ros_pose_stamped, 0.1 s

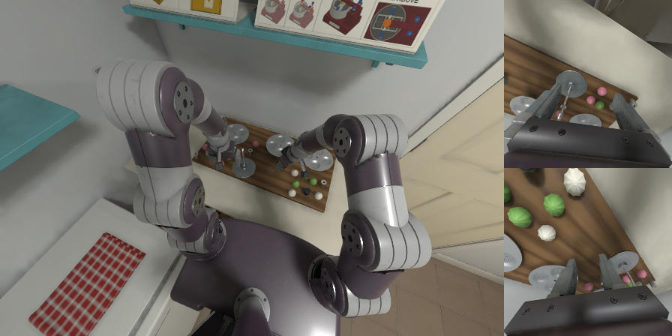R 456 20 120, 13 29 -95, -79 61 8, 42. L 356 245 195, 13 2 -99, -17 99 0, 94. Base. Head 18 57. Camera 9 22 764, 51 16 -84, 30 -95 0
right_pose: {position: {x: 0.4556, y: 0.0200, z: 0.1205}, orientation: {x: -0.431, y: 0.887, z: 0.104, w: 0.126}}
right_gripper: {position: 0.0419}
left_pose: {position: {x: 0.3561, y: 0.2445, z: 0.1949}, orientation: {x: -0.083, y: 0.994, z: 0.007, w: 0.064}}
left_gripper: {position: 0.0940}
base: {forward: 0.0000, left: 0.0000, turn_left: 0.000}
head: {pan: 0.307, tilt: 1.000}

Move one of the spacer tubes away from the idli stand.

right_pose: {position: {x: 0.4811, y: 0.0686, z: 0.1113}, orientation: {x: -0.492, y: 0.849, z: 0.121, w: 0.149}}
left_pose: {position: {x: 0.3561, y: 0.2451, z: 0.1947}, orientation: {x: -0.083, y: 0.994, z: 0.008, w: 0.064}}
base: {forward: 0.0001, left: 0.0000, turn_left: 0.000}
